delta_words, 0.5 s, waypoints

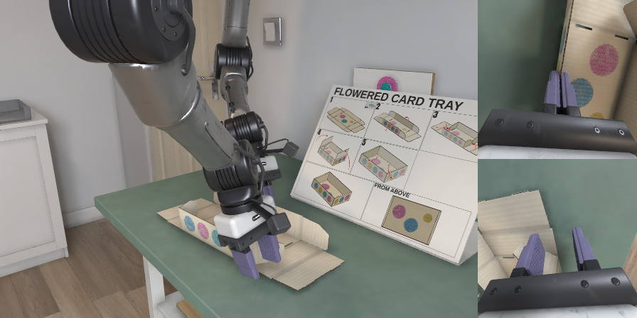R 22 379 619, 24 97 -6, -73 14 -67, 42. L 46 372 830, 25 86 -45, -73 -14 -67, 1. Base. Camera 417, -1 30 95, 100 3 0

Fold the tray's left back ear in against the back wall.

R left 19 up 2 away 39 tipaway 0 close 18 L right 0 close 1
